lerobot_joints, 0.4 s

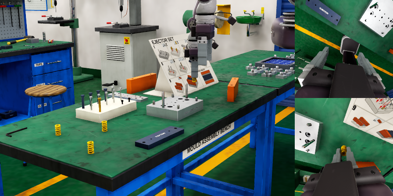R joints 2 52 24 83 -1 20 -14, 479 -209 119, 1 -1 -100, 22 -97 1, 19. L joints 1 18 26 117 0 19 -1, 366 193 254, 0 0 -100, 0 -100 0, 94. Torso joints 899. Base. Camera 128 1635 487, 29 -93 -25, -96 -29 -2
{"right_j1.pos": 2.5, "right_j2.pos": 51.9, "right_j3.pos": 24.1, "right_j4.pos": 83.3, "right_j5.pos": -1.3, "right_j6.pos": 20.1, "right_j7.pos": -14.1, "right_grip.pos": 20, "left_j1.pos": 0.7, "left_j2.pos": 18.0, "left_j3.pos": 26.0, "left_j4.pos": 117.1, "left_j5.pos": -0.1, "left_j6.pos": 18.8, "left_j7.pos": -0.6, "left_grip.pos": 100, "t1.pos": 898.6, "forward.pos": 0.0, "left.pos": 0.0, "turn_left.pos": 0.0}

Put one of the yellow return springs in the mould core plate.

{"right_j1.pos": -10.3, "right_j2.pos": 51.8, "right_j3.pos": 20.8, "right_j4.pos": 79.8, "right_j5.pos": -0.1, "right_j6.pos": 27.4, "right_j7.pos": -8.1, "right_grip.pos": 0, "left_j1.pos": 0.7, "left_j2.pos": 18.0, "left_j3.pos": 26.1, "left_j4.pos": 117.1, "left_j5.pos": 0.0, "left_j6.pos": 18.8, "left_j7.pos": -0.8, "left_grip.pos": 100, "t1.pos": 898.6, "forward.pos": 0.0, "left.pos": 0.0, "turn_left.pos": 0.0}
